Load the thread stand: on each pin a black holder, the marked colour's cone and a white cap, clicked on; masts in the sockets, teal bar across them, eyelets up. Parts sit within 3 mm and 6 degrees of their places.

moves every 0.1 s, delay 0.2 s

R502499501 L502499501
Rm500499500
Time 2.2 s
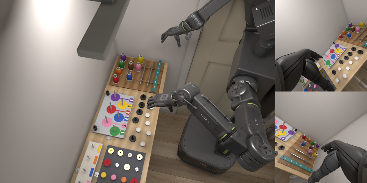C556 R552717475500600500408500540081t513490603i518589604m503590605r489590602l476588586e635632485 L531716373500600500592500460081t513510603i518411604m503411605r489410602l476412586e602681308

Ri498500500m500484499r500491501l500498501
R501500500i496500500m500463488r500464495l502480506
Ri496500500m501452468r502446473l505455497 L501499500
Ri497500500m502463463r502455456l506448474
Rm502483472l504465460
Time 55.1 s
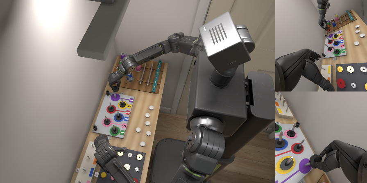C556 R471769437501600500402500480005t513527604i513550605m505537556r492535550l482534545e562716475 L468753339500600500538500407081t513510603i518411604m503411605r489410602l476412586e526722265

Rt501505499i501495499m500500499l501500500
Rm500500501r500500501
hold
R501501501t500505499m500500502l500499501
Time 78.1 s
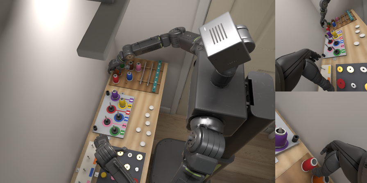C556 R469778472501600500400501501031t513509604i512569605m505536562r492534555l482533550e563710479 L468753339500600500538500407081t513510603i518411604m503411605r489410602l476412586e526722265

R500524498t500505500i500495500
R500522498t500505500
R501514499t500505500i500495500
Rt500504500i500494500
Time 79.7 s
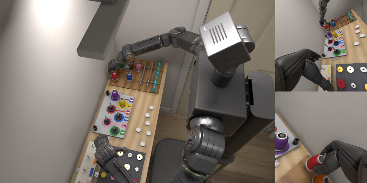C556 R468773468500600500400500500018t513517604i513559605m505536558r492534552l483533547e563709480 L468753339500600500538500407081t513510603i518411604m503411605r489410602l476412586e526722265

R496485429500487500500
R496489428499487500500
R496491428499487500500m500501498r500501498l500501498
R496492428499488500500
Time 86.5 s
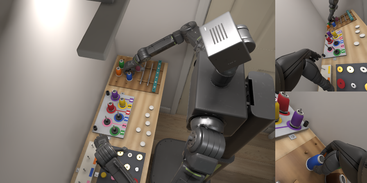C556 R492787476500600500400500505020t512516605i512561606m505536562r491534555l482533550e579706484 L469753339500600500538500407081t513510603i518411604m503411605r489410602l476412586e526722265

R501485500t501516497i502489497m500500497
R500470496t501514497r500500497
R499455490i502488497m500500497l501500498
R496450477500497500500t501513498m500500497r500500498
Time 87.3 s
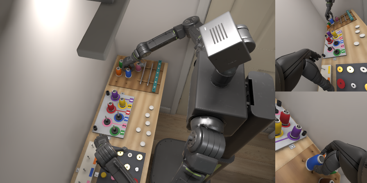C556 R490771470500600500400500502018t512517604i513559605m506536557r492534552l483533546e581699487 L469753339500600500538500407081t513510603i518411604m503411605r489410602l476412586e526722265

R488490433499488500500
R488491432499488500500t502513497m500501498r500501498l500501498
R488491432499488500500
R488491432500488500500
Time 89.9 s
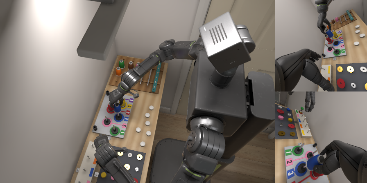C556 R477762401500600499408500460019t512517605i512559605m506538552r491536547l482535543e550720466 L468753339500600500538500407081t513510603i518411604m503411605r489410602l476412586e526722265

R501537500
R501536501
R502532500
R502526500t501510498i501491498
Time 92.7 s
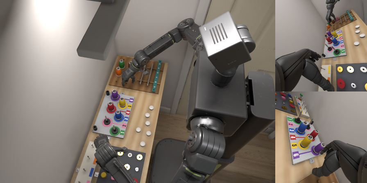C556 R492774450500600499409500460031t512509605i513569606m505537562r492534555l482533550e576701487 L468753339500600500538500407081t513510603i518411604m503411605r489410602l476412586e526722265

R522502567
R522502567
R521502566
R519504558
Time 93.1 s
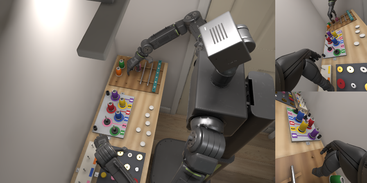C556 R500775473500600500408500460031t512509605i513569606m505537562r492534555l482533550e583693490 L468753339500600500538500407081t513510603i518411604m503411605r489410602l476412586e526722265

R515506546
R510506530
hold
R503502505500500500500
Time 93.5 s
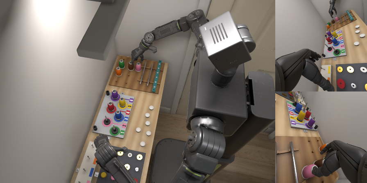C556 R506777494500600500408500460031t512509605i513569606m505537562r492534555l482533550e586692490 L469753340500600500538500407081t513510603i518411604m503411605r489410602l476412586e526722265

hold
R501499499
hold
hold
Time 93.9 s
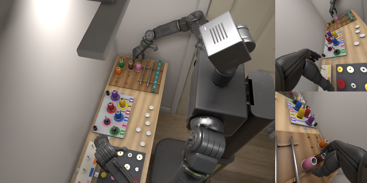C556 R507778498500600500408500460031t512509605i513569606m505537562r492534555l482533550e586693489 L468753340500600500538500407081t513510603i518411604m503411605r489410602l476412586e526722265

hold
R500499498
hold
R500499498
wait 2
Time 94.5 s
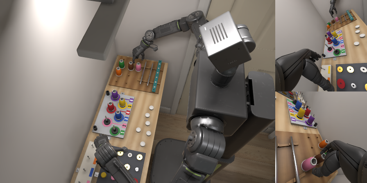C556 R507778497500600500408500461031t512509605i513569606m505537562r492534555l482533550e586693489 L468753340500600500538500407081t513510603i518411604m503411605r489410602l476412586e526722265

hold
R501510497
R501521495t501502500i500498500
R501525495t501504500i500496500
R501522498
R501514499t500504500i500495500
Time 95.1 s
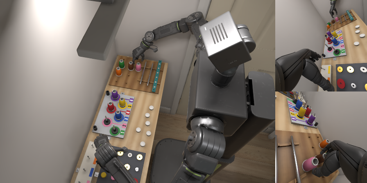C556 R507781497500600500408500460031t512509605i513569606m505537562r492534555l482533550e585695489 L469753339500600500538500407081t513510603i518411604m503411605r489410602l476412586e526722265

Rt500504500i500495500
Rt500504500i500494500
Rt500504500i500494500
Rt500505500i500494500
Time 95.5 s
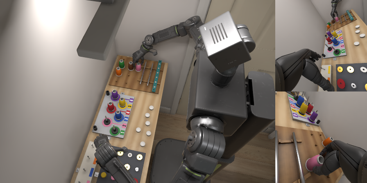C556 R507787496500600500408500460024t513514605i513564606m505537562r492534555l482533550e584700487 L468753340500600500538500407081t513510603i518411604m503411605r489410602l476412586e526722265

Rt500502499i500496499
R500495496t500507499i500493498m500500499r500500499l500500499
R498488491t500512498i501489497m500500497r500500497l501500498
R492480479t501514497i502488497
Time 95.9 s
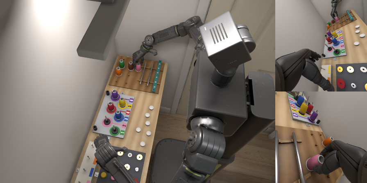C556 R507787496500600500408500460020t513516605i513560606m506537562r492534555l482533550e584700487 L468753339500600500538500407081t513510603i518411604m503411605r489410602l476412586e526722265

R484476462500499500500t501514497i502488497m500500497l501501498
R477476448i502487497m500500497r500500498l501500498
R473478440500499500500i501487497r500500498e486493502
R472481437m500500497r500500498l500500498e481498500
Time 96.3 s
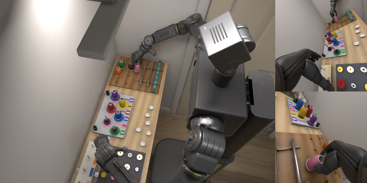C556 R504782490500600500408500460018t512517604i513559605m506537559r492534553l483533548e584696489 L469753340500600500538500407081t513510603i518411604m503411605r489410602l476412586e526722265

R472482436500499500500
R472483436m500500497r500500498l500500498
R472483436500499501500
R472483437500499501500
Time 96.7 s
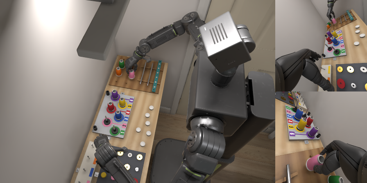C556 R495775470501600500409501459018t512517604i513559605m506537556r492533551l482533546e579695489 L468753339500600500538500407081t513510603i518411604m503411605r489410602l476412586e526722265

R472483437499499501500m500501498r500501498l500501499
R472483436
R472483437500499501500
R472483437500499501500
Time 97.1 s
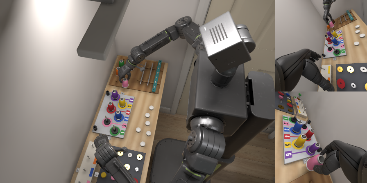C556 R485770448501600500409501458018t512517604i513559605m506537554r492533549l482533544e570700486 L468753339500600500538500407081t513510603i518411604m503411605r489410602l476412586e526722265

R473483437500499500500
R473483436500498500500
R473483436e454512466
R472484437e453509463
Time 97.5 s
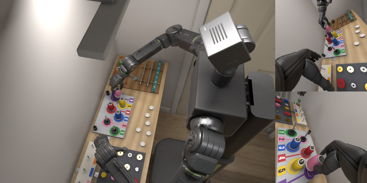C556 R475765427500600500410500457019t512517604i513559605m506538553r492534548l482534544e557708478 L468753339500600500538500407081t513510603i518411604m503411605r489410602l476412586e526722265

R472487437500499501500
R476494444
R482502457
R490507473
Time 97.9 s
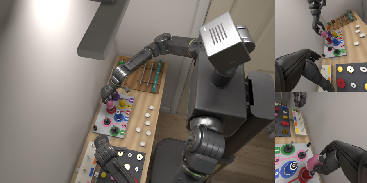C556 R465760405501600500411501455019t512517604i513559605m506538553r492534548l482534544e541712466 L468753339500600500538500407081t513510603i518411604m503411605r489410602l476412586e526722265

hold
hold
hold
hold
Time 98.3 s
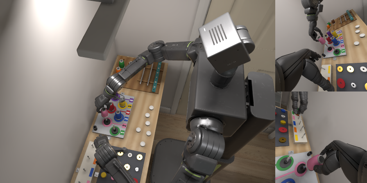C556 R459761393500600500411500455019t512517604i513559605m506538553r492534548l482534544e534714457 L468753339500600500538500407081t513510603i518411604m503411605r489410602l476412586e526722265

hold
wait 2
R501500502
hold
hold
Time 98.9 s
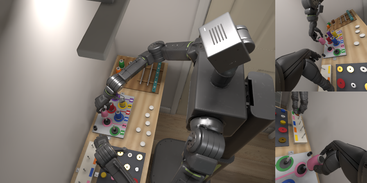C556 R459761393500600500411500455019t512517604i513559605m506538553r492534548l482534544e534715457 L468753339500600500538500407081t513510603i518411604m503411605r489410602l476412586e526722265

hold
hold
R502504500
R503511500
R502523500
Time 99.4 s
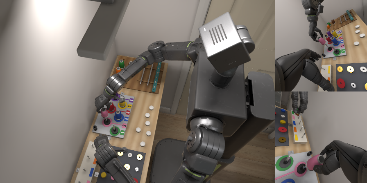C556 R459761394500600500411500455019t512517604i513559605m506538553r492534548l482534544e534715457 L468753339500600500538500407081t513510603i518411604m503411605r489410602l476412586e526722265

R502533500
R502538501
R501536501
R501532501
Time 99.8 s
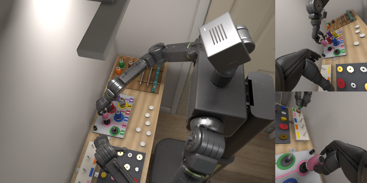C556 R460770393500600500411500455019t512517604i513559605m506538553r492534548l482534544e535717455 L468753339500600500538500407081t513510603i518411604m503411605r489410602l476412586e526722265

R501526500500500500500t501510498i501490498r500501500l500501499
R502519500t500503500i500497500l500501500
R501512500t500499500i500501500r500499500l500500501
R501506500t500499500i500501500r500499500l500499501
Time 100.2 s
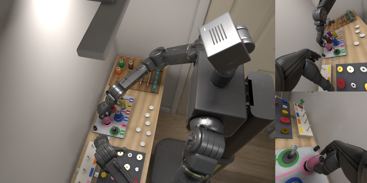C556 R460781393500600500411500455019t512517604i512559605m506538553r492535548l482535543e537721452 L468753339500600500538500407081t513510603i518411604m503411605r489410602l476412586e526722265

Rt500498500i500502500l500499500
Rt500498500i500502500
Rt500494500i500507500m500500501r500500501l500500501
Rt500494500i500508500m500499505l501499502
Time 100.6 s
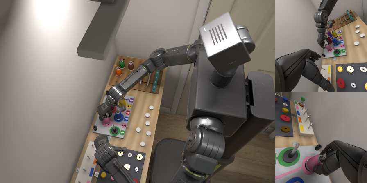C556 R460783393500600500411500455022t512515605i512562606m506538553r492534548l482534544e537722451 L468753339500600500538500407081t513510603i518411604m503411605r489410602l476412586e526722265

Rt500496500i500506500m500498506r500500504l501499504
Rm500499506
R502494502m500500505l500500503
R502485504r500500502l500500502
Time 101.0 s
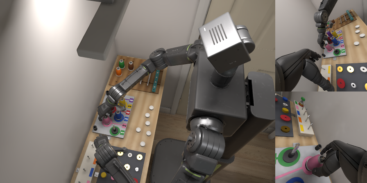C556 R460783393500600500411500455030t512510605i512569606m506536557r492534550l482533546e537722451 L468753339500600500538500407081t513510603i518411604m503411605r489410602l476412586e526722265

R503476516500502500500m500500503e502488518
R506471534500505500500r500500502l500500502
R509475551500508500500
R511484562500510500500r500500502
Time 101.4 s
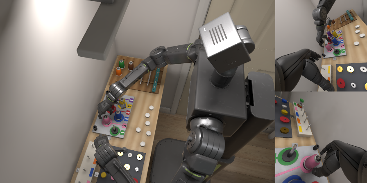C556 R460778396500600500410500456031t512509605i512569606m506536562r492534553l482533549e537721453 L468753339500600500538500407081t513510603i518411604m503411605r489410602l476412586e526722265

R512494567500511500500
R512499569500511500500
R512501569500511500500
R513502569500511499500e527484527
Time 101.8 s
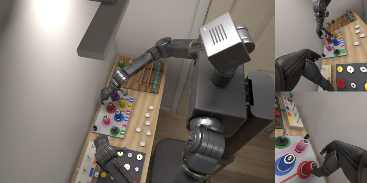C556 R463773417500600500406500467031t512509605i512569606m506536562r492534555l482533550e545716466 L468753339500600500538500407081t513510603i518411604m503411605r489410602l476412586e526722265

R512501569500511500500e526482525
R512501569500512500500
R512502570500512500500
R512502569501511500500
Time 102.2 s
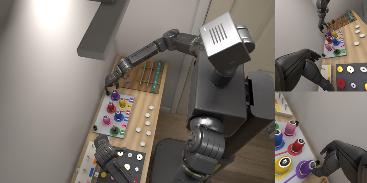C556 R467774440500600499402500479031t512509605i512569606m506536562r492534555l482533550e555711475 L468753339500600500538500407081t513510603i518411604m503411605r489410602l476412586e526722265

R512502569501511500500
R512501569501511500500
R512501569500511500500
R512501569500511500500
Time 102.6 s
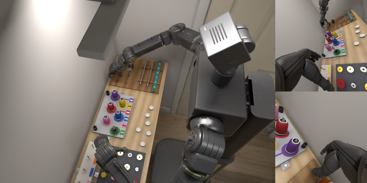C556 R471774464500600500400500492031t512509605i512569606m506536562r492534555l482533550e563706481 L468753339500600500538500407081t513510603i518411604m503411605r489410602l476412586e526722265

R512502569500511500500
R512503568501510500500
R511504561501509500500
R509506547501508500500
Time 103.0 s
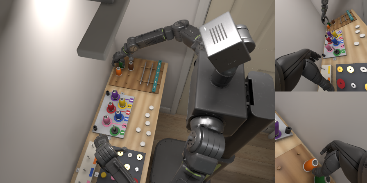C556 R475775488500600499400500505031t512509605i512569606m506536562r492534555l482533550e567703484 L468753339500600500538500407081t513510603i518411604m503411605r489410602l476412586e526722265

R506506530501507500500
hold
hold
R501500500
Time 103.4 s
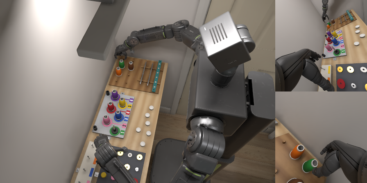C556 R478777504500600499401501514031t512509605i512569606m506536562r492534555l482533550e567703484 L468753340500600500538500407081t513510603i518411604m503411605r489410602l476412586e526722265

hold
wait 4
R500498498
hold
R501499498
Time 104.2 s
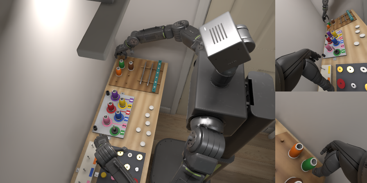C556 R478778504501600500401501515031t512509605i512569606m506536562r492534555l482533550e566703484 L468753340500600500538500407081t513510603i518411604m503411605r489410602l476412586e526722265

hold
hold
hold
R501510498e494503497
R500520498t500503500i500498500
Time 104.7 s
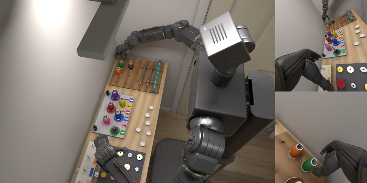C556 R478778504501600500401501515031t512509605i512569606m506536562r492534555l482533550e567703484 L468753339500600500538500407081t513510603i518411604m503411605r489410602l476412586e526722265

R500525498t500505500i500496500
R500522498
R501514499t500504500i500495500
Rt500504500i500494500
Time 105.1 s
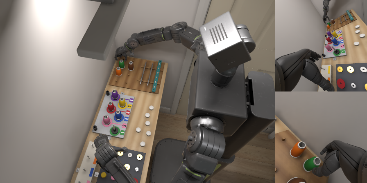C556 R478783504501600500401501515028t512511605i512568606m506536562r492534555l482533550e564705482 L468753339500600500538500407081t513510603i518411604m503411605r489410602l476412586e526722265

R501501499t500504500i500493500
Rt500504500i500493500
Rt501501499i501496499
Rt501506499i501493498m500500499r500500499l500500499
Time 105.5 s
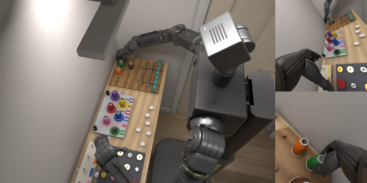C556 R478787503501600500401501515021t512516605i512562606m506536562r492534555l482533550e563707481 L468753339500600500538500407081t513510603i518411604m503411605r489410602l476412586e526722265

R501494499t501511498i502489497m500500497r500500497l501500498
R501484499t501512498
R501469496t501513498m500500497l501500498
R500454489500499501500i501489498m500500497r500500498l500500498
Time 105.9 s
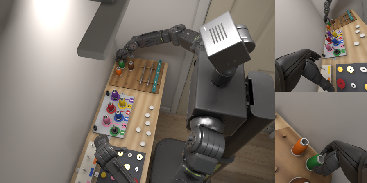C556 R478787503501600500401501515020t513516604i513559605m506536561r492534554l482533549e563707481 L468753339500600500538500407081t513510603i518411604m503411605r489410602l476412586e526722265

R500450475500497501500r499500498
R499456458499493500500i501488497m500500497r499500498l500500498
R499468444499490500500r500500498
R498480435499489500500m500500497r500500498l501501498
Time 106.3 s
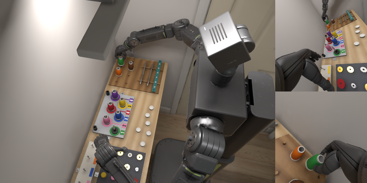C556 R478774500500600500401500514019t513517604i513560605m506536558r492534551l482533547e568700485 L468753340500600500538500407081t513510603i518411604m503411605r489410602l476412586e526722265

R498488431500489500500
R498492429500489500500e492504497
R499493429500489500500m500501498r500501499l500500498
R498492429499489500500
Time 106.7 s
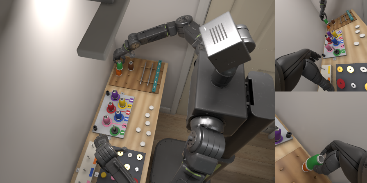C556 R477766480500600500400500503019t513517604i512559605m506536555r492533549l483534545e571698487 L468753339500600500538500407081t513510603i518411604m503411605r489410602l476412586e526722265

R499493430499489499500
R498492430499489500500
R498493430500489500500t500512497r500501499l500501500
R498492430500489500500
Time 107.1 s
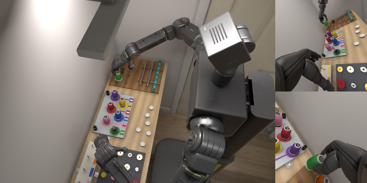C556 R476763456500600500401500490019t513517604i512559605m506537553r492534548l482534543e567701485 L468753339500600500538500407081t513510603i518411604m503411605r489410602l476412586e526722265

R498492430500489500500
R498492431499488500500e469514479
R498493431499489500500e468514477
R498493431499489500500e466514473
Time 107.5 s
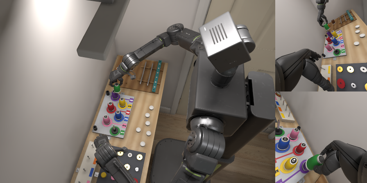C556 R474761433500600501403500477019t512517604i512559605m506537553r492535547l482535543e559707480 L468753339500600500538500407081t513510603i518411604m503411605r489410602l476412586e526722265

R498493431500489500500e465514469
R498493431500489500500
R498494431500489500500
R499497431500490500500
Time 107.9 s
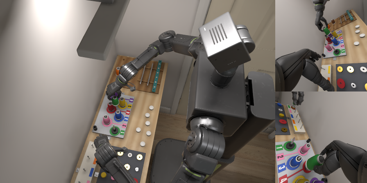C556 R473759409501600500407501464019t512517604i512559605m506537553r492535547l482535543e548711471 L468753339500600500538500407081t513510603i518411604m503411605r489410602l476412586e526722265

R499502440499491501500
R500508455499493501500
R501510473499495501500
R501507488500497500500
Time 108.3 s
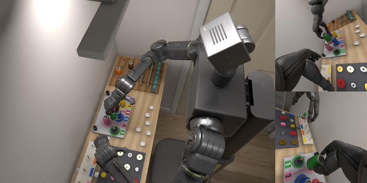C556 R472758386501600500412501453019t512517604i512559605m506537553r492535547l482535543e537716458 L468753339500600500538500407081t513510603i518411604m503411605r489410602l476412586e526722265

hold
hold
hold
hold
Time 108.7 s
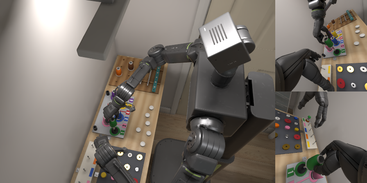C556 R472761379501600500414501449019t512517604i512559605m506537553r492535547l482535543e534718453 L468753339500600500538500407081t513510603i518411604m503411605r489410602l476412586e526722265

hold
hold
R502500502
hold
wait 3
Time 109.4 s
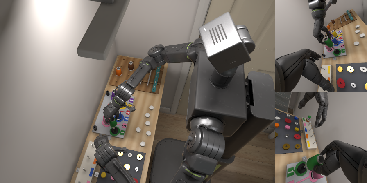C556 R472761379501600500414501449019t512517604i512559605m506537553r492535547l482535543e534718453 L468753339500600500538500407081t513510603i518411604m503411605r489410602l476412586e526722265

R500504501
R499511501
R500523501
R501533501
R501537501e506511494
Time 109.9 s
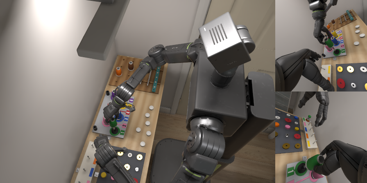C556 R472763379501600500414501449019t512517604i512559605m506537553r492535547l482535543e535718453 L468753339500600500538500407081t513510603i518411604m503411605r489410602l476412586e526722265

R501536501e505510493
R501531501e504508493
R501526500t500509498i501491498r500501499
R502519500t500503500i500497500r500501500
